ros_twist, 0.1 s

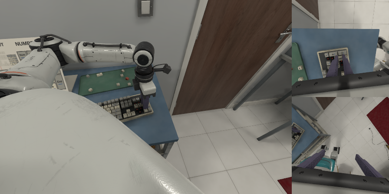R 314 -200 1265, 0 0 -100, 0 -100 0, 128. L 381 280 895, 0 0 -100, -51 -86 0, 17. Base. Head 41 49. Camera 129 52 1337, 50 44 -75, 66 -75 0

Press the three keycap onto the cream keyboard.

right_twist: {linear: {x: 0.000, y: 0.000, z: 0.000}, angular: {x: 0.00, y: 0.00, z: 0.00}}
right_gripper: {position: 0.128}
left_twist: {linear: {x: 0.000, y: 0.000, z: 0.000}, angular: {x: 0.00, y: 0.00, z: 0.00}}
left_gripper: {position: 0.032}
cmd_vel: {linear: {x: 0.000, y: 0.000}, angular: {z: 0.00}}
head: {pan: 0.00, tilt: 0.00}
